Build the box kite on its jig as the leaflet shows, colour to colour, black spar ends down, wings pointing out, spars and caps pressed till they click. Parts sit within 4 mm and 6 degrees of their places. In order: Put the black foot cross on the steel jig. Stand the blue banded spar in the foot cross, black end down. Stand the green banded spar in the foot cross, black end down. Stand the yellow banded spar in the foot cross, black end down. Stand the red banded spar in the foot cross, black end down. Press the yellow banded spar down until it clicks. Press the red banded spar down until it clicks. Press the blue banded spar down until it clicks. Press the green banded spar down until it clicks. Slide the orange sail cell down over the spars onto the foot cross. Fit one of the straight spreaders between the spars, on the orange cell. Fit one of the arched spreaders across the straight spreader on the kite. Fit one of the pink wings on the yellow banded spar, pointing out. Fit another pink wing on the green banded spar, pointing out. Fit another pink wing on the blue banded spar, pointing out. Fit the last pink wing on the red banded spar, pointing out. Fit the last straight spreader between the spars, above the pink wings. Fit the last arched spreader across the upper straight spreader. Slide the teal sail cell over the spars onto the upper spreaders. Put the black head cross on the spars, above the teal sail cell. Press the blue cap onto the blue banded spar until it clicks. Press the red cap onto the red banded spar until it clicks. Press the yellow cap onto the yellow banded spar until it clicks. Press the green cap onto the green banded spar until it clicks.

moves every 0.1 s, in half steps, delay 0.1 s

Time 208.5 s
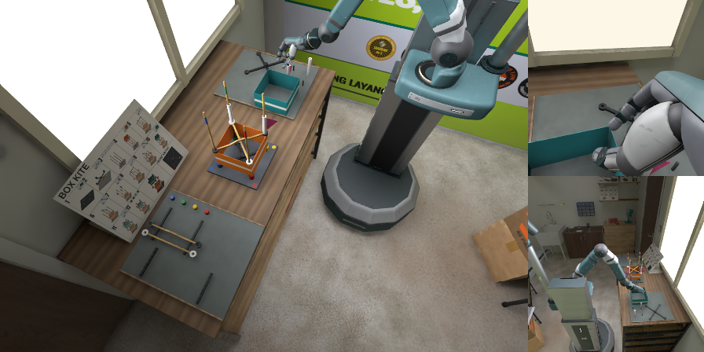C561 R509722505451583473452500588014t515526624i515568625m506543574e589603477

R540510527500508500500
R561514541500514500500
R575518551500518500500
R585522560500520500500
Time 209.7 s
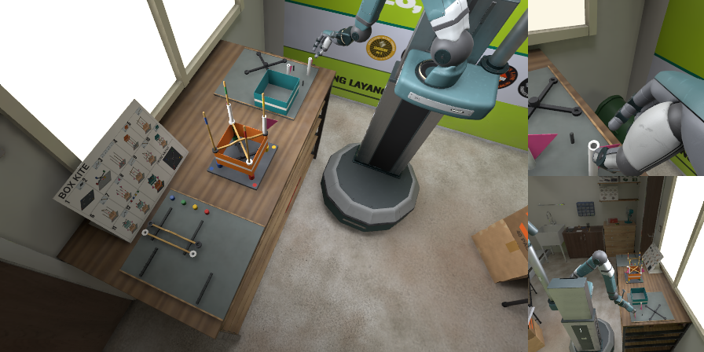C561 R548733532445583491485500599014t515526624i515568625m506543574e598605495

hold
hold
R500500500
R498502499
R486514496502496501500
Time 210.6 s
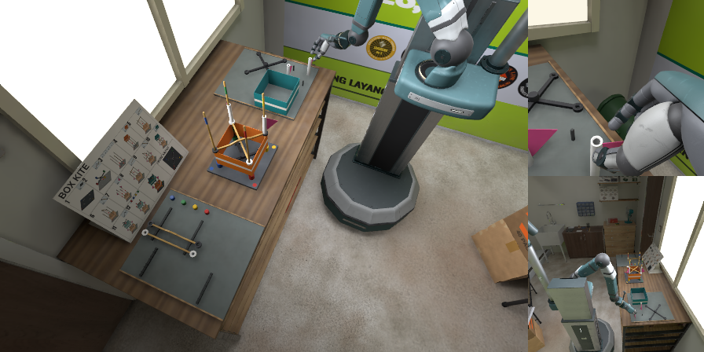C561 R546738533445583491483500599014t515526624i515568625m506543574e594610498

R490522497
hold
R498504499
hold
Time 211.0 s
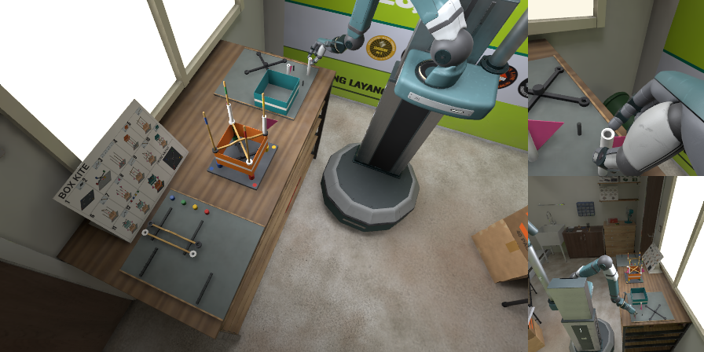C561 R543743532446583490481500598014t515526624i515568625m506543574e591614499

hold
Rt500505500i500495500
hold
Rt500505500i500495500
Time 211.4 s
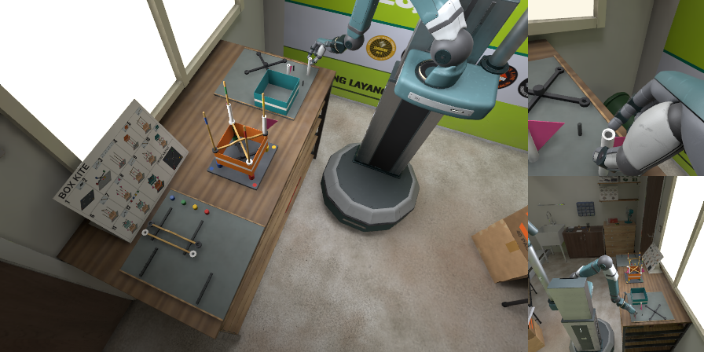C561 R543743532445583490481500598014t515527624i515567625m506543574e591614499

Rt500504500i500495500
Rt500504500i500495500
Rt500504500i501495500
Rt500505500i501494500
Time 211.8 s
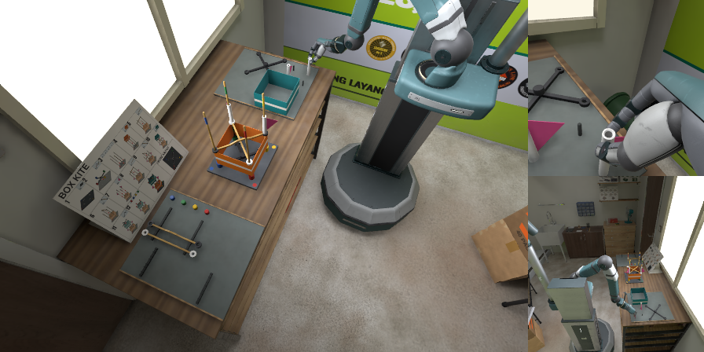C561 R543743532445583490481500598004t515533625i515560626m506543574e591614499

Rt500503499i500496499
Rt501506498i501493497m500500497
Rt501507497i501493497
Rt501510497i502492497m500500497
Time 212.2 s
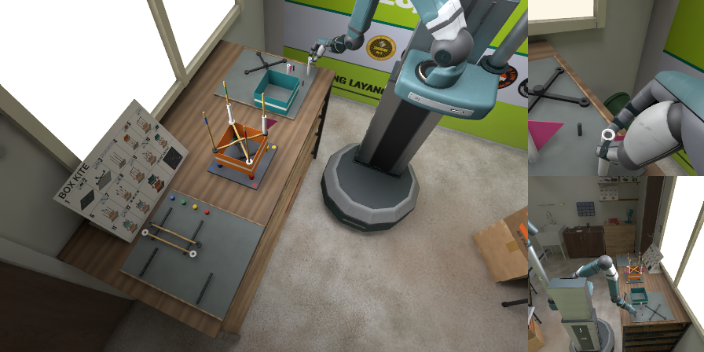C561 R543743532445583490481500598002t515533625i516558625m506544573e591614499

Rt501509498i501492498m500500497
Rm500500497
Rm500500497
hold
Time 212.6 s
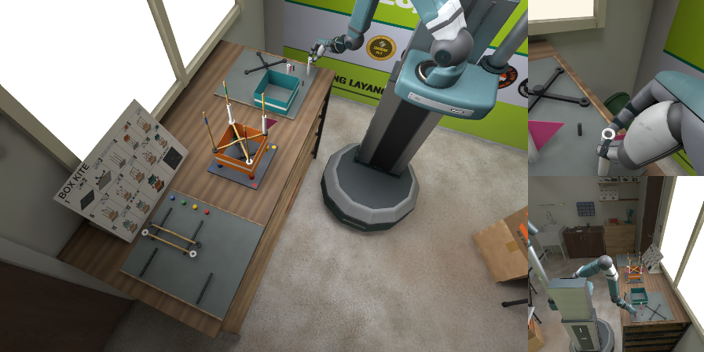C561 R543743532445583490481500598002t515534624i516558626m506544569e591614499

Rm499499499
hold
Rm499498499
hold
hold
Rm500499498
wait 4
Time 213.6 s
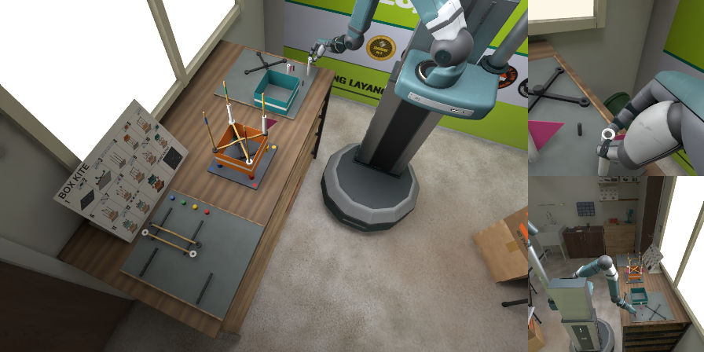C561 R543743532445583490481500598001t515534625i516558626m505541566e591614499

R500476500
R500450500
R501438498
R498440493500498500500
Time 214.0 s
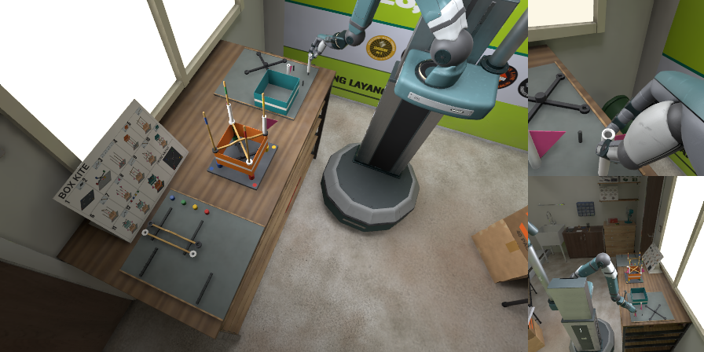C561 R543738532445583490481500598001t515534625i516558626m505541566e594610497

R483446477500494500500
R466452456500488500500
R450448433500480500500
R440444415500476500500
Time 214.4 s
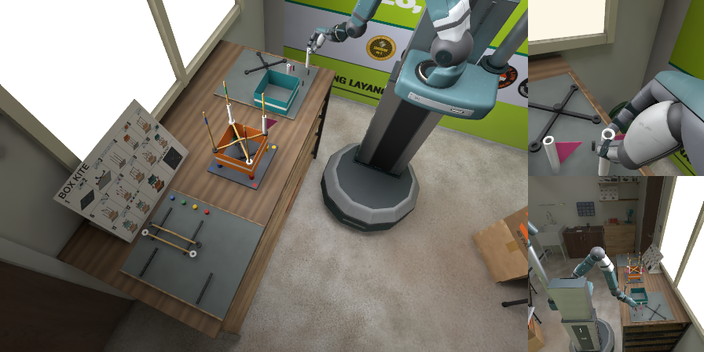C561 R540726527446583487477499597001t515534625i516558626m505541566e599601489

R434440408498474499500
R429440402498472499500
R427440402500472500500
R428440400500474500500
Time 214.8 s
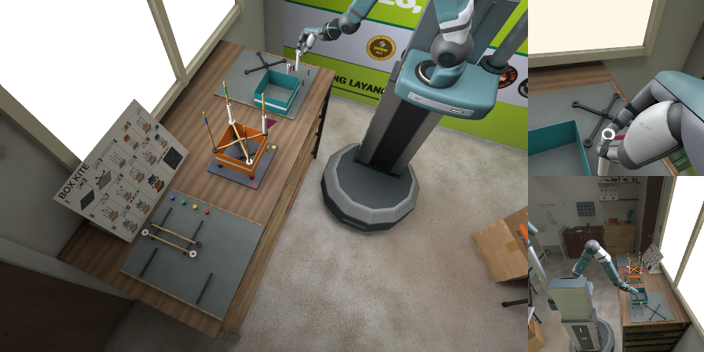C561 R525713507450583477458500591000t515534625i516558626m505541566e603594476

R428440400498474499500
R428440398498474501500
R428440400499476502500
R428440400499476502500
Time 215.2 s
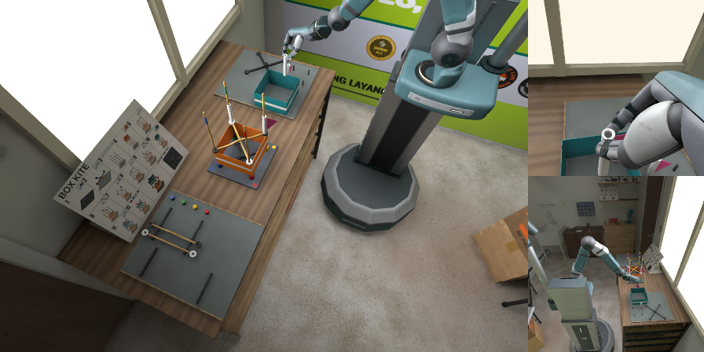C561 R513702490454583469444500583000t515534625i516558626m505541566e606590466

R428440398500476500500
R428440398500478500500
R428440398498478499500
R428440398498480499500
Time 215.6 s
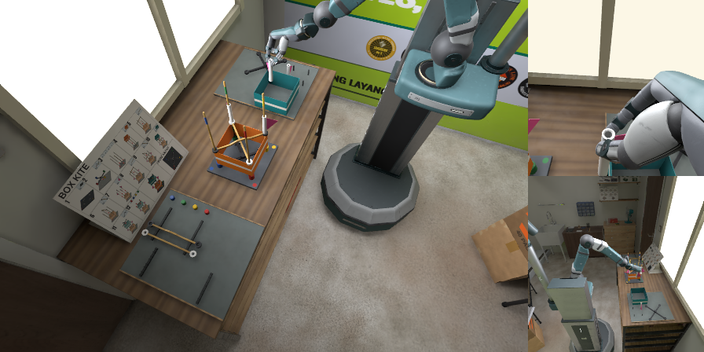C561 R499690470460583462431500572000t515534625i516558626m505541566e607589460

R428440398499480502500
R430442400499482502500
R430442400499482502500
R430440400500482500500
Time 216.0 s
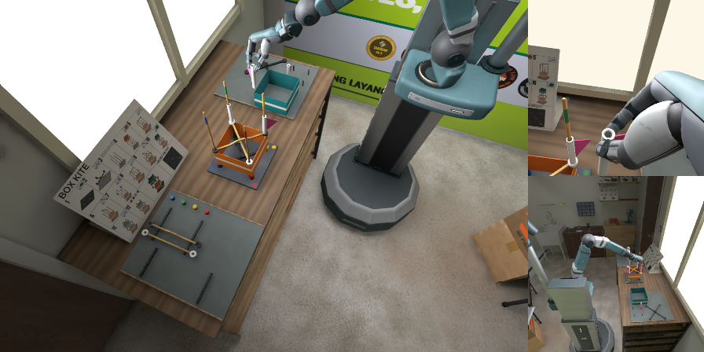C561 R484677449466583456421500561000t515534625i516558626m505541566e603591455

R432440399500484500500
R433442401498486501500
R436446406498486501500
R442450416499488502500
